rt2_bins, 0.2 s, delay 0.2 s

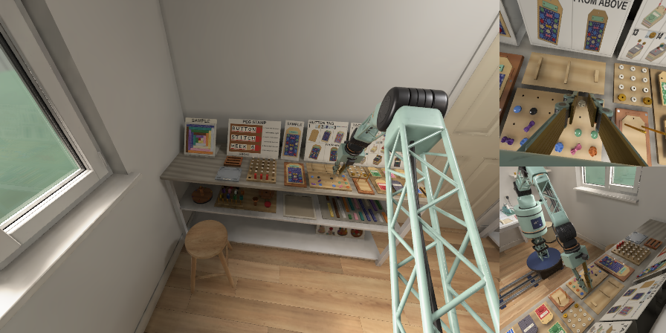R 1135 -216 54, 39 0 -92, 0 -100 0, 26. Base. Camera 67 222 821, 80 11 -59, 14 -99 0

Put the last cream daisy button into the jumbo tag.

0 128 128 126 128 128 128 217 128 128 128
